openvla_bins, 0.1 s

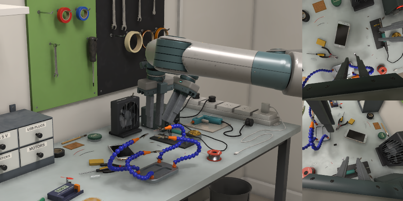R 64 71 1962, -46 89 -3, -50 -23 83, 30. L 11 80 1803, -4 95 32, 76 -18 62, 30. Camera 689, 1 -97 -26

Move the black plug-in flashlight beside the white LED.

128 128 128 128 128 128 59 131 144 132 123 121 119 59
